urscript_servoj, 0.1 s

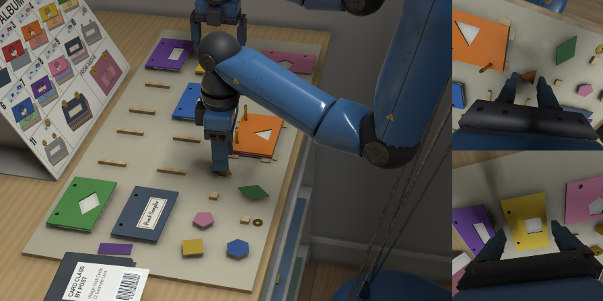R joints 8 20 82 0 -102 -100, 551 -283 50, 0 0 -100, -100 -3 0, 94. L joints -17 3 104 0 -107 24, 433 104 47, 0 0 -100, -12 99 0, 41. Torso joints 730. Base. Camera 105 1167 918, 23 -76 -61, -96 -27 -2
servoj([0.1418, 0.3430, 1.4353, 0.0014, -1.7760, -1.7450]) # right
rq_move(0) # right
servoj([-0.3052, 0.0491, 1.8167, 0.0040, -1.8649, 0.4253]) # left
rq_move(144) # left
set_torso([0.730])
set_base([0.000, 0.000, 0.0000])

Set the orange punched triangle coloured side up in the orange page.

servoj([-0.3053, 0.0458, 1.7908, 0.0040, -1.8355, 0.4252]) # left
set_base([0.000, 0.000, 0.0002])
